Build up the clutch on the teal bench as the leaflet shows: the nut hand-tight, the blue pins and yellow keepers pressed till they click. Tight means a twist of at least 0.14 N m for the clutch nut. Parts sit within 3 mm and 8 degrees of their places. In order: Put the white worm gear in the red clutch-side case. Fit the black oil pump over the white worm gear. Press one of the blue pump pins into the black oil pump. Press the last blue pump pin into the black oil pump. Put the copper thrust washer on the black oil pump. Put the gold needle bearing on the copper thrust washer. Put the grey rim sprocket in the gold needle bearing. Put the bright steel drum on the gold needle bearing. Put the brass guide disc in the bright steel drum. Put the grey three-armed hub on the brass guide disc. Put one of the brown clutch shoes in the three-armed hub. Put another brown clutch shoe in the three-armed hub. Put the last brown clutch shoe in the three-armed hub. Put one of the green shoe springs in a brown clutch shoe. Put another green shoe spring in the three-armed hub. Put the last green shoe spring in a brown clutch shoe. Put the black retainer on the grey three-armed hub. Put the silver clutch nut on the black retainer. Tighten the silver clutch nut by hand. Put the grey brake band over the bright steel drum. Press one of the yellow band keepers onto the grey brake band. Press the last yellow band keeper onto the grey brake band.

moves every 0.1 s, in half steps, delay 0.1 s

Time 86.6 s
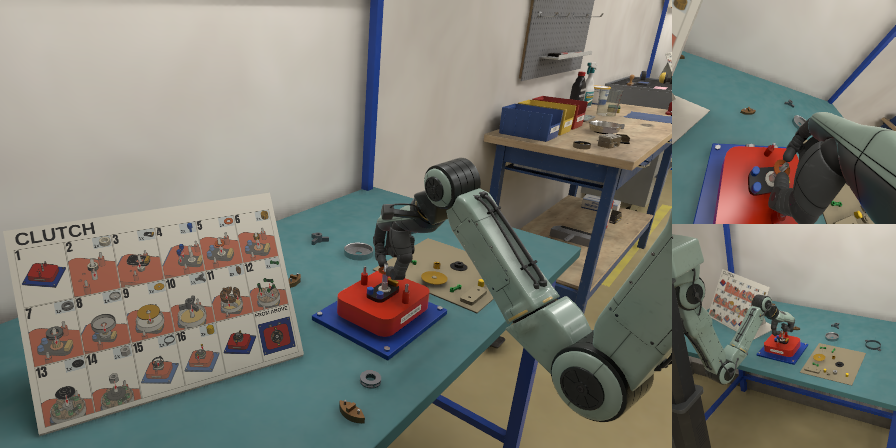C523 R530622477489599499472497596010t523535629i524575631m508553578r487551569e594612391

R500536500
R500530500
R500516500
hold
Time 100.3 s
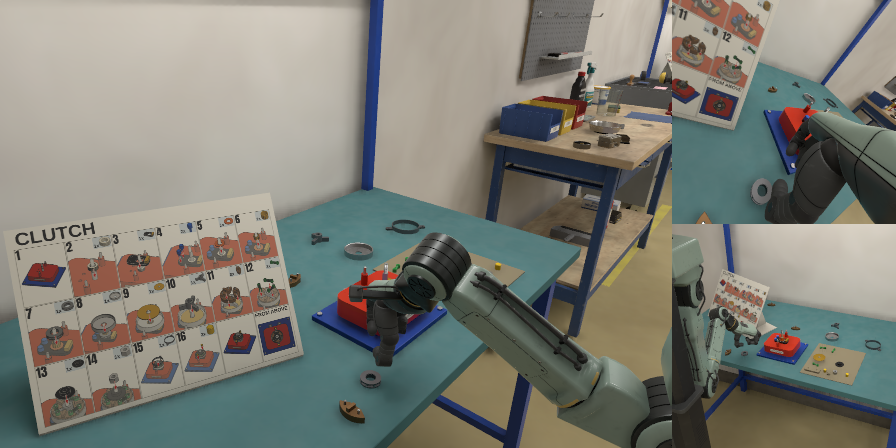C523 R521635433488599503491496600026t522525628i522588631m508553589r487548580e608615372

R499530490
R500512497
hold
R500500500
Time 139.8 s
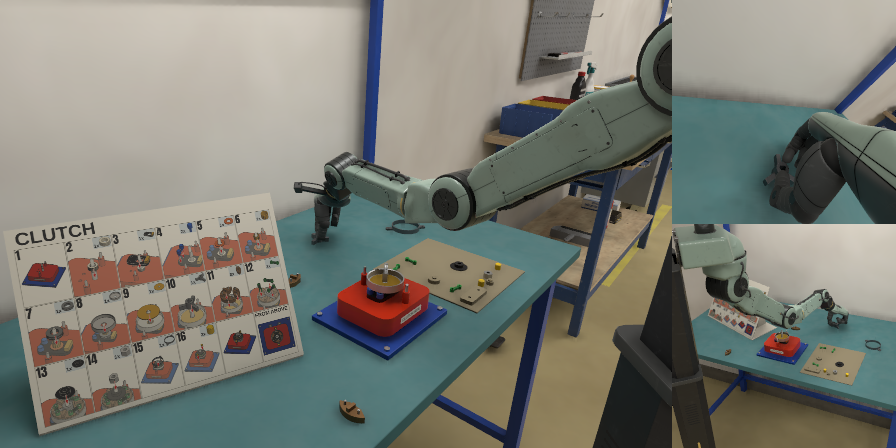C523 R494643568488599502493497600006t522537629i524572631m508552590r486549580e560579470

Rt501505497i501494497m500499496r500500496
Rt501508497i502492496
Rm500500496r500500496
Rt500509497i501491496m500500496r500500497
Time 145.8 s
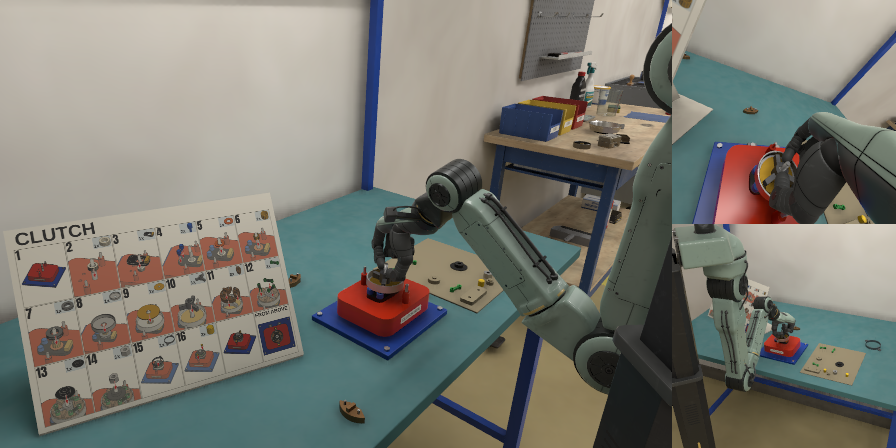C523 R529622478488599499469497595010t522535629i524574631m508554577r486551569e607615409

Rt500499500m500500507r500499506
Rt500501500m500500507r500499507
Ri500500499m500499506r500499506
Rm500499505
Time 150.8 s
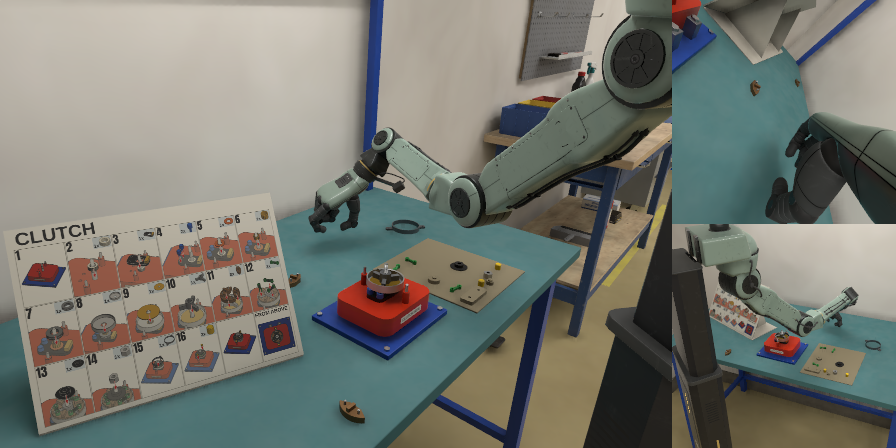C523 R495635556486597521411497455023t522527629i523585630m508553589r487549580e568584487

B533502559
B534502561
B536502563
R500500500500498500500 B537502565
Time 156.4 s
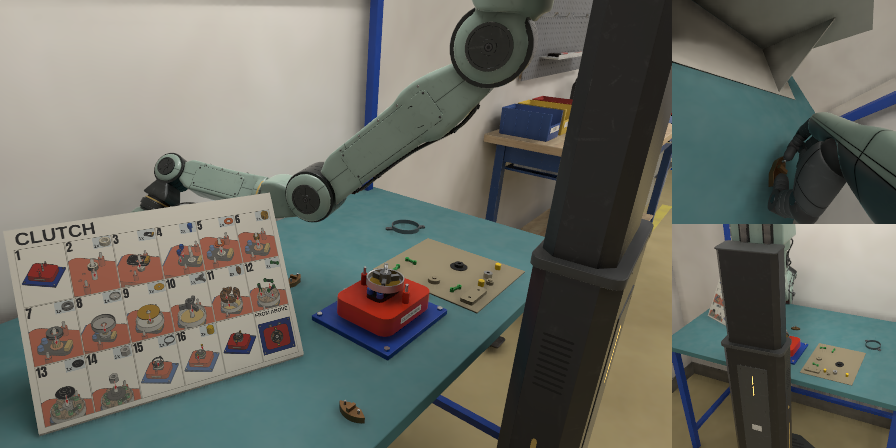C523 R394643497476597507460497409013t522533629i523577631m508553580r486550571e494584489

R500484500
R500474500m500501497r500501497
R502470499
R500468500
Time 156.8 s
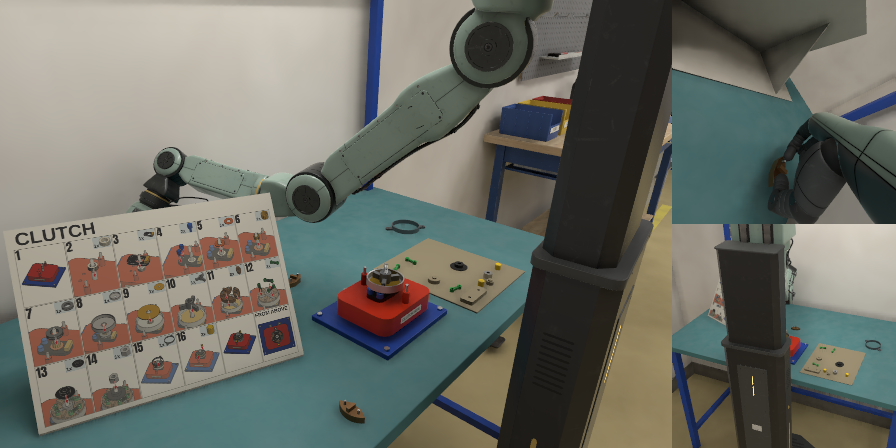C523 R394638497476597507460497409014t522533629i523577631m508554576r486551568e495584489

R500470500
R500476500
R501486502
R500494500
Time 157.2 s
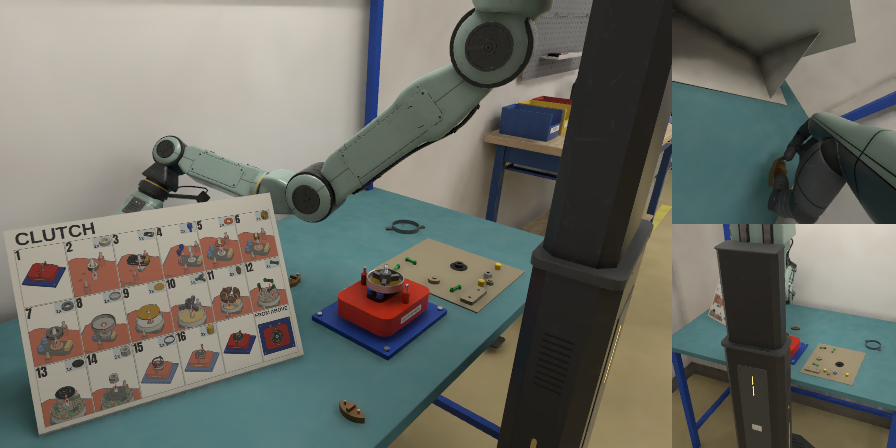C523 R394633497476597507460497408014t522533629i523577631m508554576r486551568e494584489

hold
hold
hold
B498500498
B491500491
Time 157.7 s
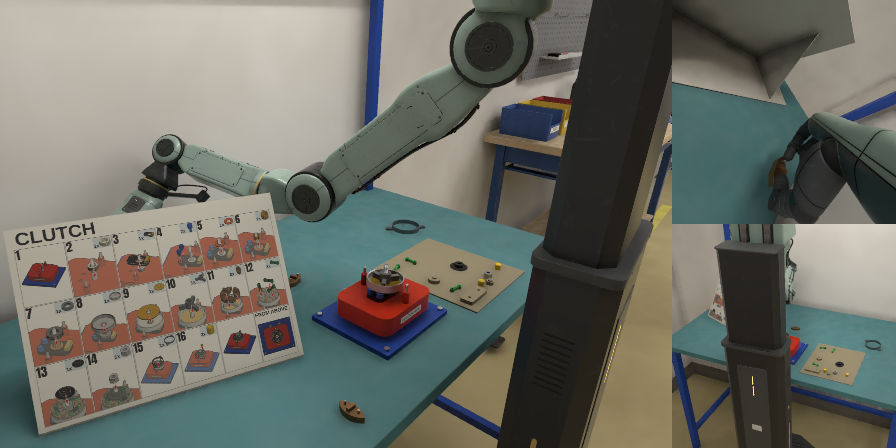C523 R394633497476597507460497408014t522533629i523577631m508554576r486551568e494584489

B480500482
B470501474
R507492499 B462501466
B455501461
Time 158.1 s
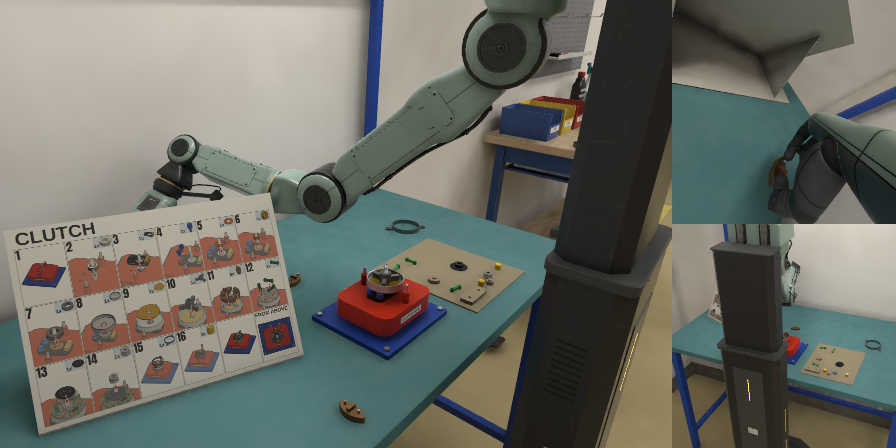C523 R403633502477597508455497411014t522533629i523577631m508554576r486551568e503584489

R501498502 B449502455
B444502449
B442503448
R503498497501500502500 B443503448
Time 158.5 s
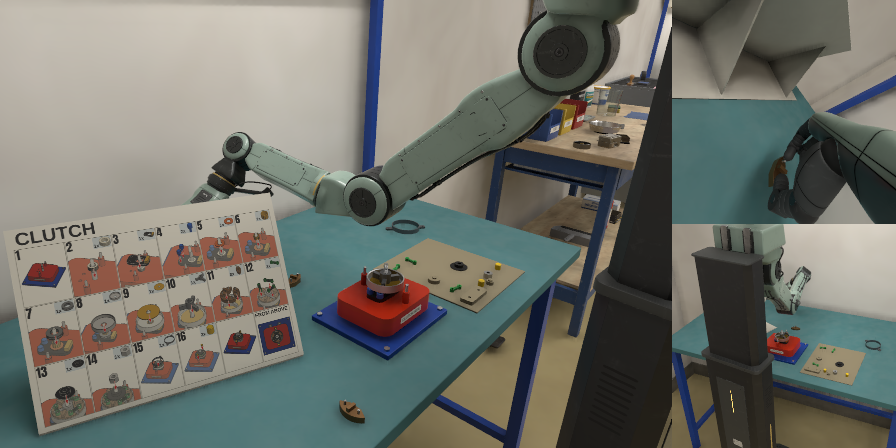C523 R433633512479597512441497419014t522533629i523577631m508554576r486551568e533584483

B444503450
B448502454
R497500500 B453502459
R497500500 B460501464
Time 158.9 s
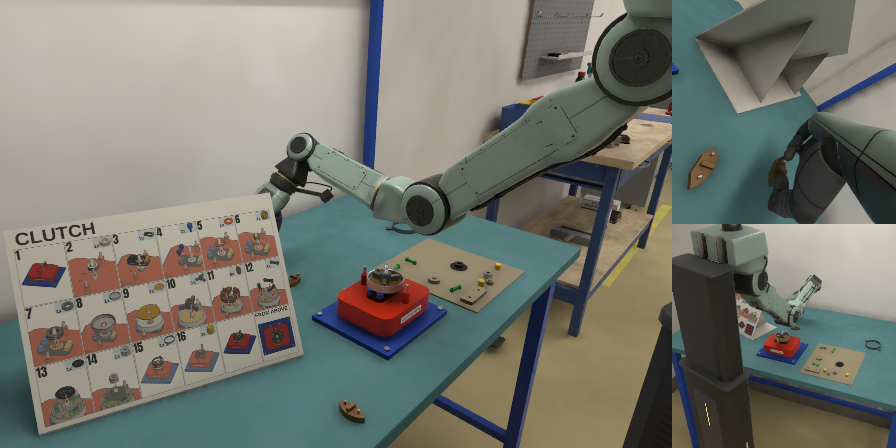C523 R464633518480597516430497429014t522533629i523577631m508554576r486551568e556584473

B468501471
B478501479
R497502503 B488500489
R494504500
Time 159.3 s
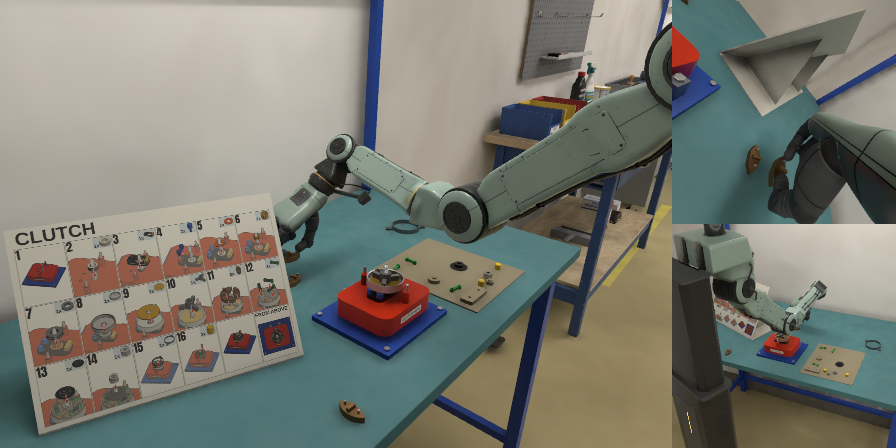C523 R479632518481597517424497435014t522533629i523577631m508554576r486551568e565584468

hold
R498500501
hold
hold
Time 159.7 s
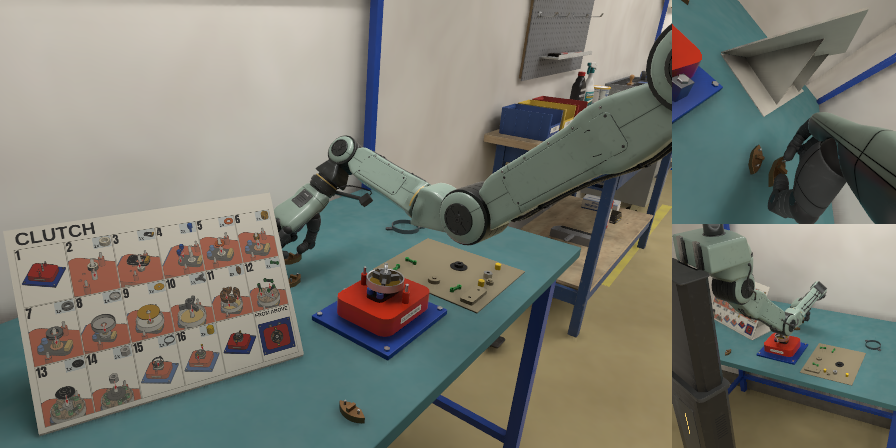C523 R479633518482597517424497435014t522533629i523577631m508554576r486551568e566584468

hold
hold
hold
R500494500
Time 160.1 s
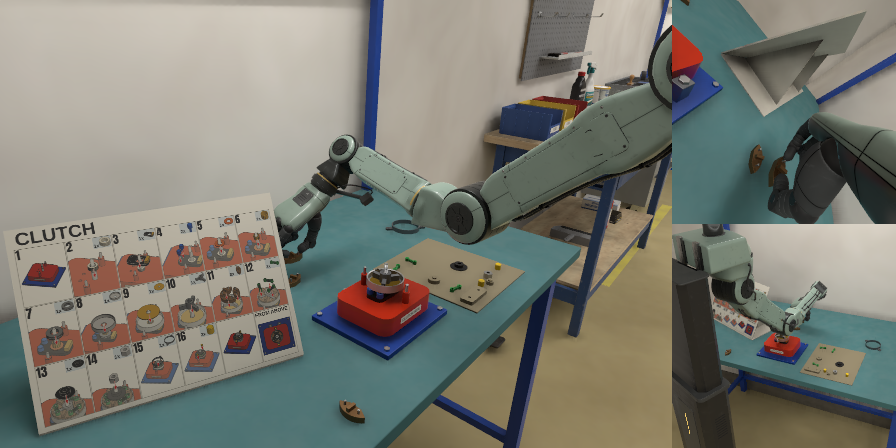C523 R479633518482597517424497435014t522533629i523577631m508554576r486551568e566584468

R502482499e500484500
R500468500e500468500
R500458500e500460500
R502452499e500460500
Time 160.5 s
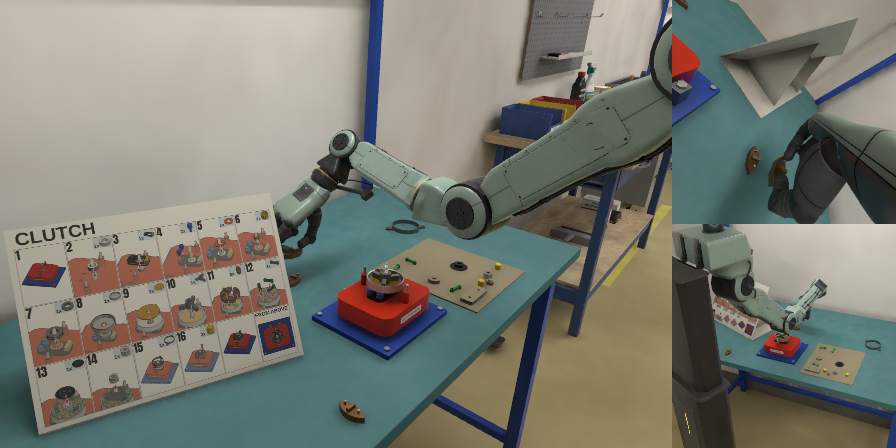C523 R479628519481597517424497435014t522533629i523577631m508554576r486551568e566578468

R500452500e500458500
R500454500e498458501
R500460500e500460500
R500462500e500460500
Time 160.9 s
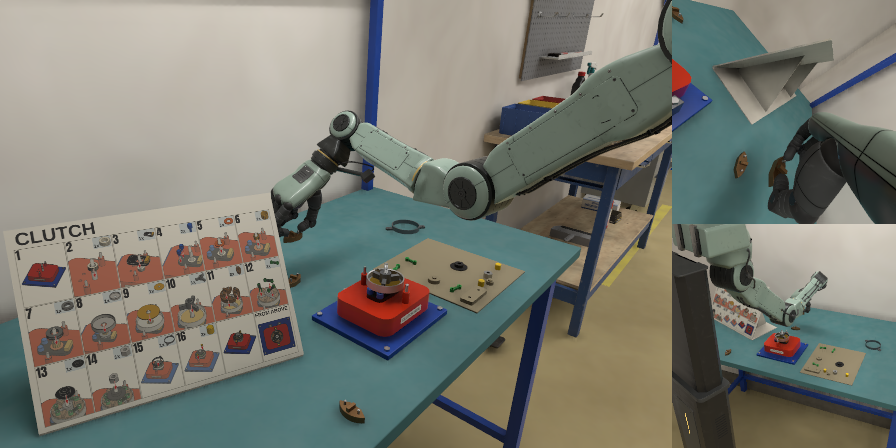C523 R479617518481597517424497435014t522533629i523577631m508554576r486551568e566569468

R500462500e500460500
R500460500e500460500
R502458499e500460500
R502460499e500460500
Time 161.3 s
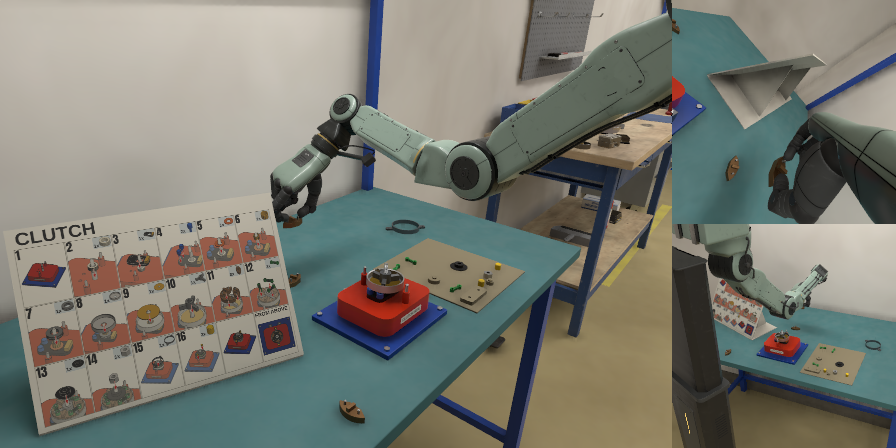C523 R479609519482597517424497435014t522533629i523577631m508554576r486551568e566562468

R500460500e500460500
R500460500e500460500
R500460500e500460500
R500462500e500460500
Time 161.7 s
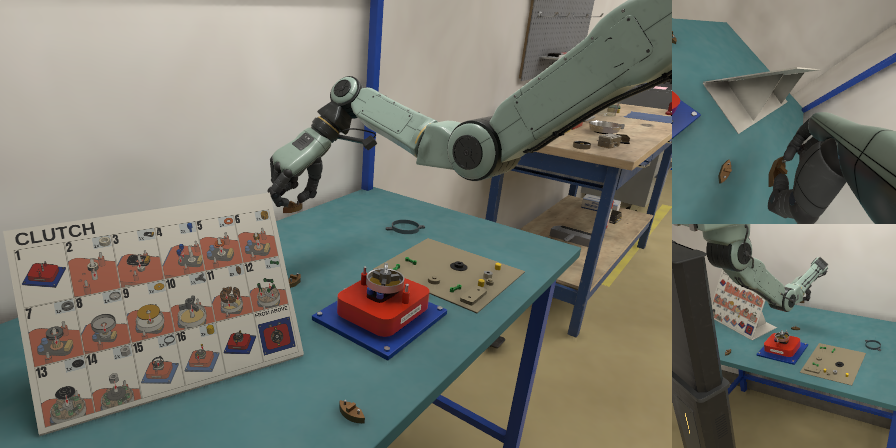C523 R479599518482597517424497435014t522533629i523577631m508554576r486551568e566551468

R500464500e500460500
R500472500e502462499
R500486500e502478499
hold
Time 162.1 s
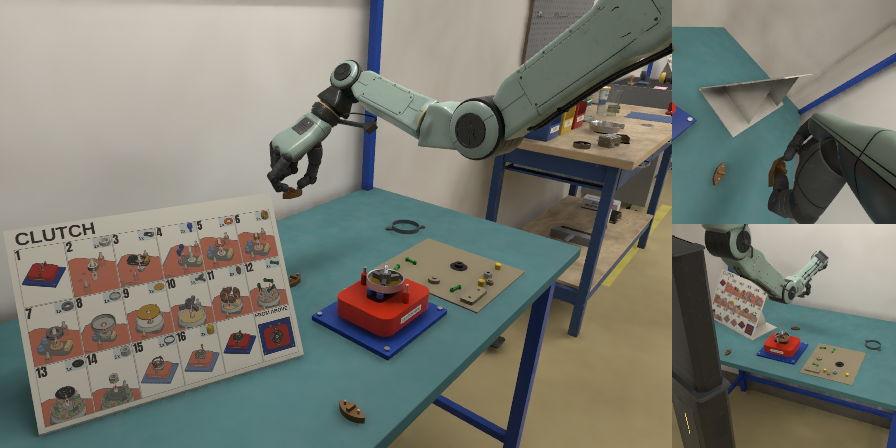C523 R479593518482597517424497435014t522533629i523577631m508554576r486551568e566544468

hold
hold
hold
R503498497
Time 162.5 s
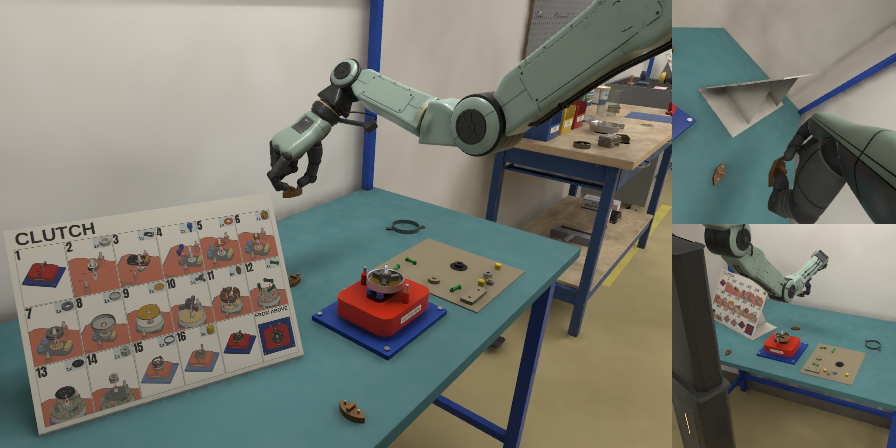C523 R479593518482597517424497435014t522533629i523577631m508554576r486551568e566544468

R512500492500506500500
R523506483500512500500
R539512472500520500500
R551514461500526500500
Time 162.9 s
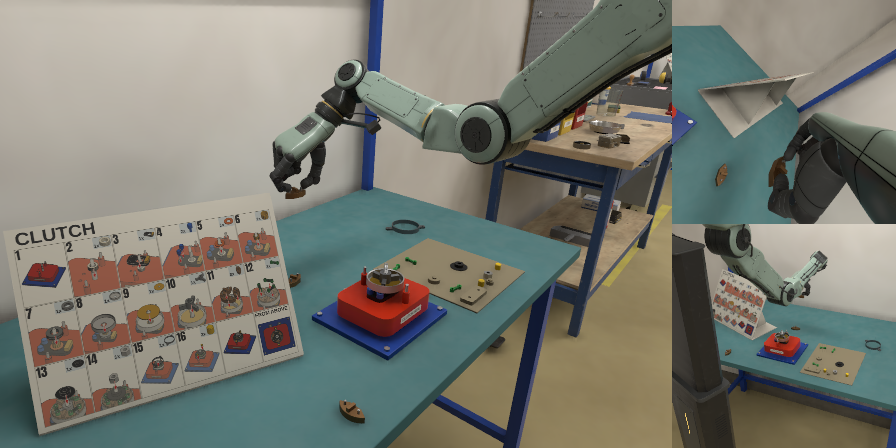C523 R483594516483597519420497440014t522533629i523577631m508554576r486551568e572552462

R560516454500530500500
R565518452500534500500
R565520452500534500500
R565520452499534498500
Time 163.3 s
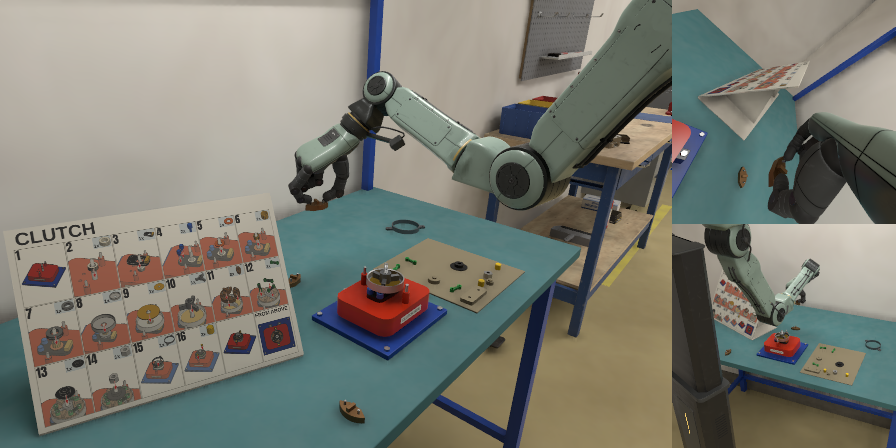C523 R495597508487597522409497458014t522533629i523577631m508554576r486551568e582563449

R563520454499534498500
R562520452500532500500
R563520451500532500500
R565520452500534497500
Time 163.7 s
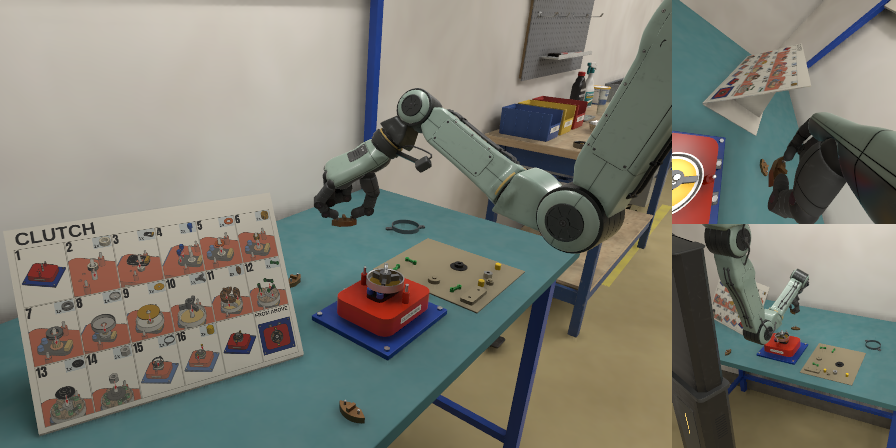C523 R511602496493597524401496487014t522533629i523577631m508554576r486551568e601573427

R563520454500534497500
R559520455500532500500
R548524464500526500500
R536530474500518500500
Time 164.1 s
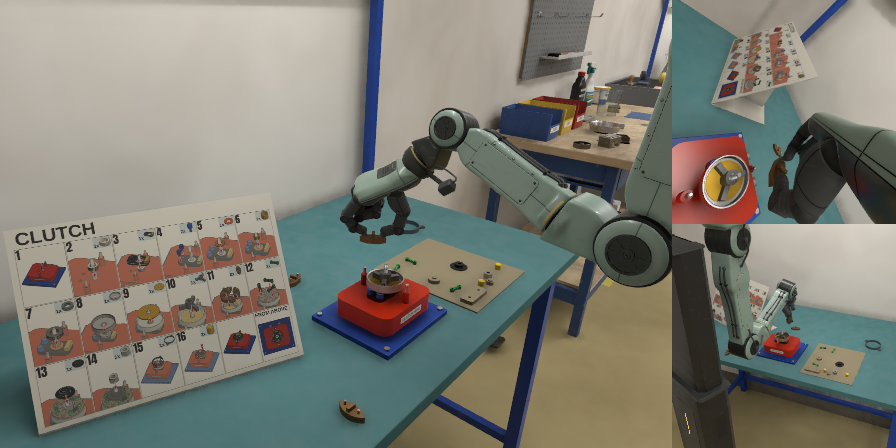C523 R524606487499597525401497510014t522533629i523577631m508554576r486551568e612575415

R520532486499510498500
R506532495
R500520500
R500508500
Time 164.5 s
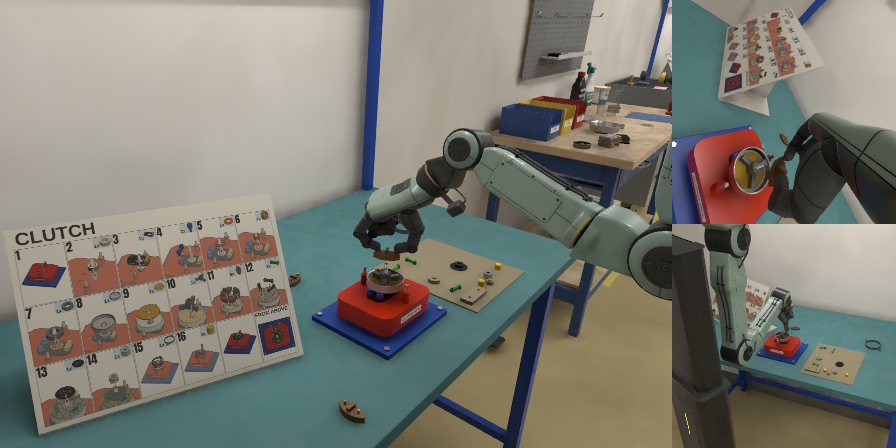C523 R529613483502597524402497519014t522533629i523577631m508554576r486551568e618575408

hold
hold
hold
hold
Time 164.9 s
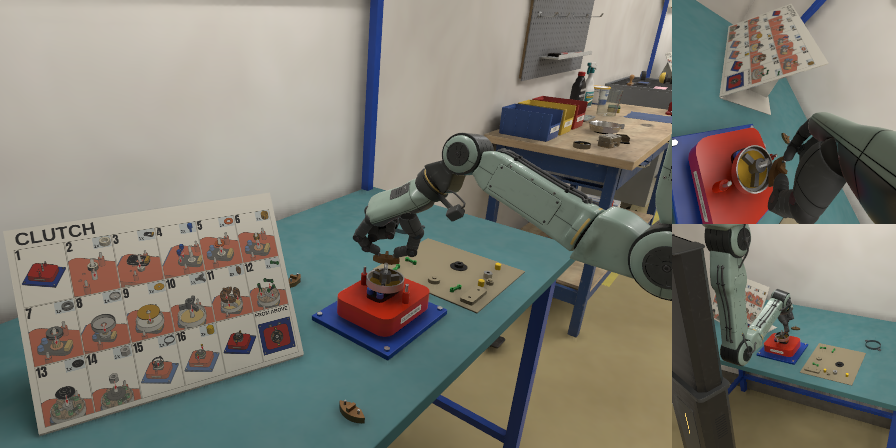C523 R529614483502597525402497518014t522533629i523577631m508554576r486551568e618575408

hold
R502498499502504499500
R504500499502508499500
R502506499502506499500
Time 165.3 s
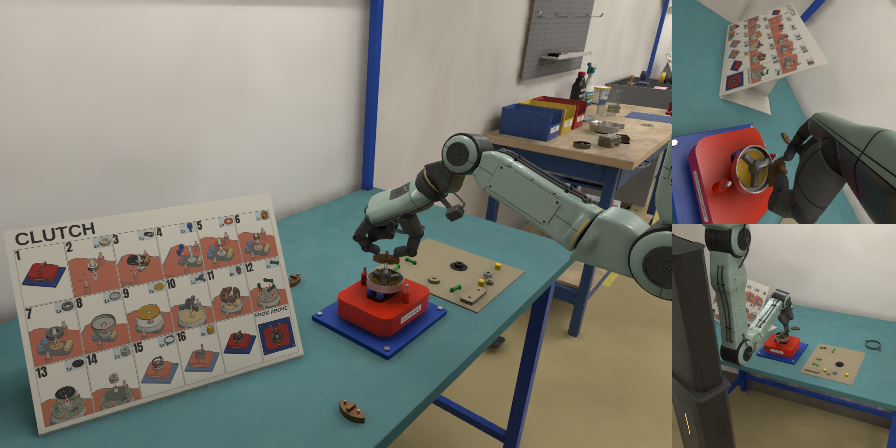C523 R530614483503597525402498521014t522533629i523577631m508554576r486551568e619575408

R502512499
hold
hold
R500500500
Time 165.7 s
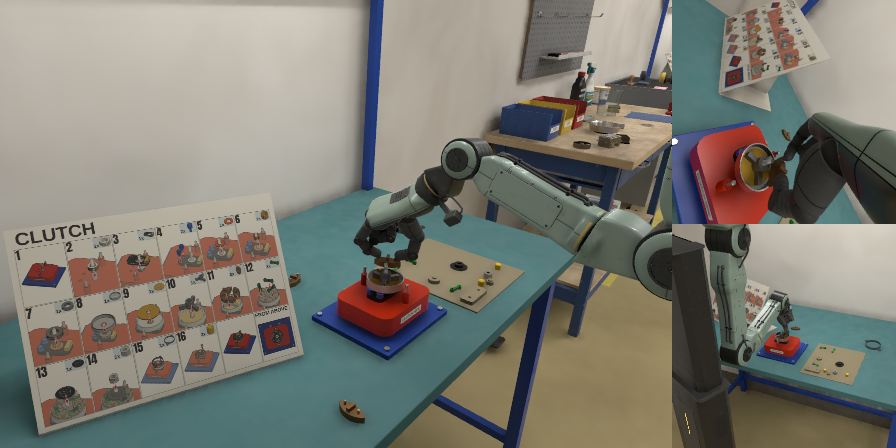C523 R530615483504597526403498522014t522533629i523577631m508554576r486551568e619575408

hold
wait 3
R499508498
R499518498
R499522498498500501500
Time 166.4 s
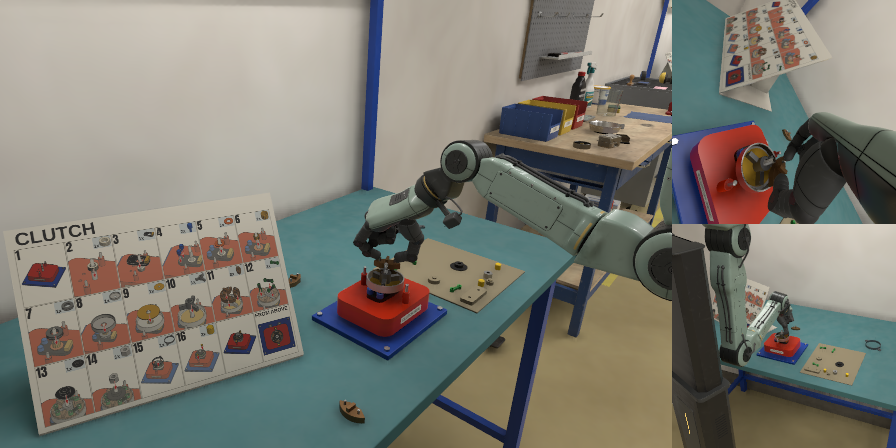C523 R530617483504597525403498522014t522533629i523577631m508554576r486551568e619575407

R500520500498498501500
R500516500500496500500
R500512500500494500500
hold
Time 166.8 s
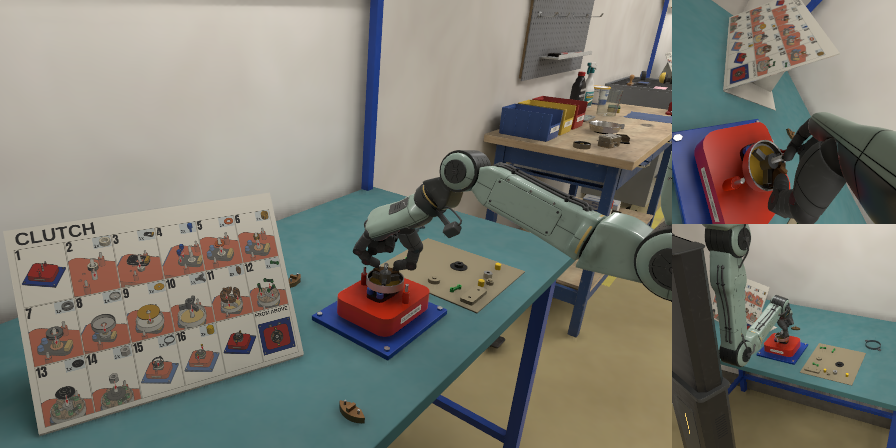C523 R530621483503597525402498520014t522533629i523577631m508554576r486551568e619575407

R500502500
hold
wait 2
Rt499506497i501493497r500501500
Rt500501500i500499500r500501500
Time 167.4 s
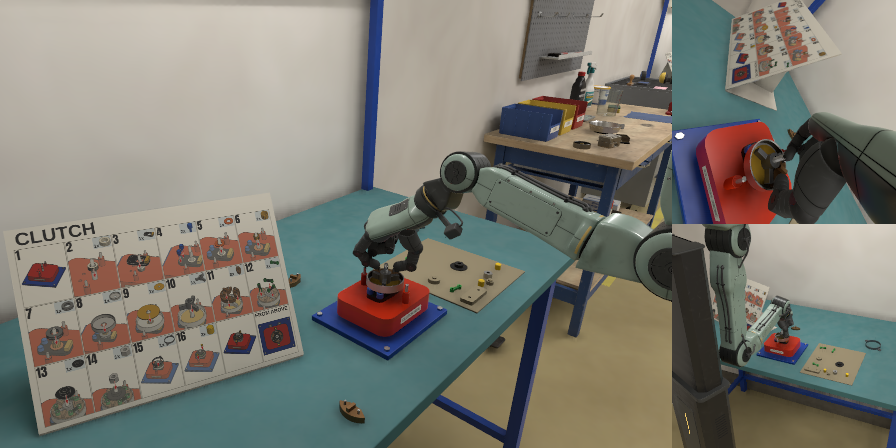C523 R530622483503597525402498519014t522533629i523577631m508554576r486551568e619575407

Rt500499500i500501500r500499500
Rr500499500
Rt501498500i500502500
hold
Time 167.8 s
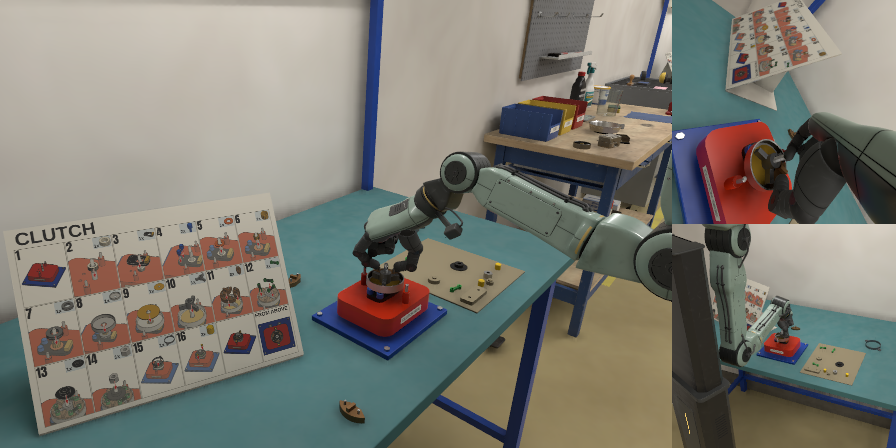C523 R530622483503597525402498519015t522532629i523578631m508554576r486551568e619575407

Rt500498500i499503500m500499504r500499503
Rt500500499m500499508r500499506
Rm500498509r500498508
Rm500500507r500499507
